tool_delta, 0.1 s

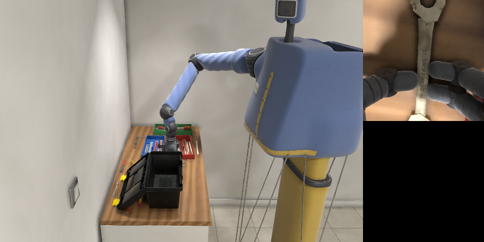R -55 1056 1759, -1 100 0, -10 0 99, 10, tips 0 -18 158, 15 15 160, -15 15 160. Base. Camera 1061, 1 39 92, 100 -1 0

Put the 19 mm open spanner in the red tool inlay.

R500500487500500500490t500505498i500496499m500497499 B500500500
